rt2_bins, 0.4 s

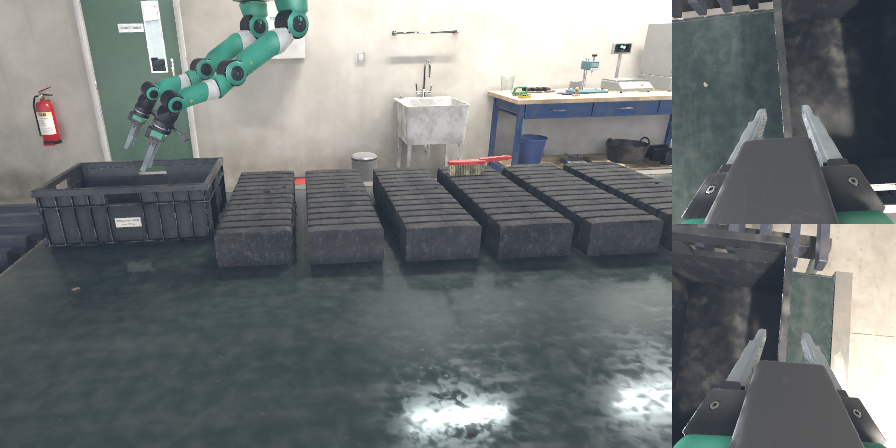R 589 -188 290, 45 -20 -87, -41 -91 0, 52. L 587 232 291, 44 -20 -88, -41 -91 0, 52. Base. Camera 790 1953 702, -45 -81 -37, -87 49 -2

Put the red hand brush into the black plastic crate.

0 128 128 130 128 128 128 89 128 128 130 128 128 128 89 128 128 128
